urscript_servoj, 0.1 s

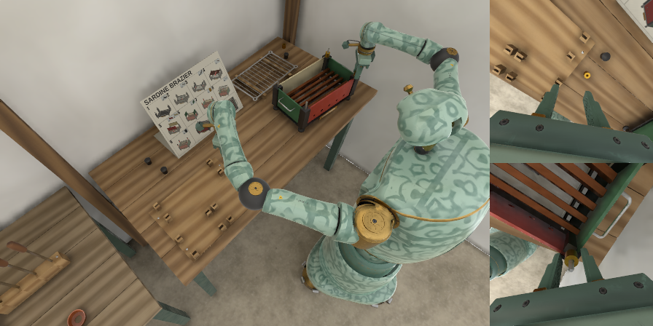R joints 101 71 -84 90 130 -118 23, 498 -460 963, 0 0 -100, 59 -81 0, 34. L joints 106 32 -87 63 132 -120 -83, 627 254 996, 0 0 -100, 40 -91 0, 44. Torso joints 261. Base. Camera 127 638 1912, 38 -36 -85, -73 -68 -4
servoj([1.7585, 1.2402, -1.4635, 1.5739, 2.2631, -2.0543, 0.3943]) # right
rq_move(176) # right
servoj([1.8561, 0.5506, -1.5164, 1.1048, 2.3089, -2.0952, -1.4527]) # left
rq_move(153) # left
set_torso([0.261])
set_base([0.000, 0.000, 0.0000])

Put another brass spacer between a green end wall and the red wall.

servoj([1.7713, 1.2366, -1.4632, 1.5685, 2.2771, -2.0729, 0.4034]) # right
servoj([1.8449, 0.5394, -1.5172, 1.0979, 2.2945, -2.0797, -1.4449]) # left
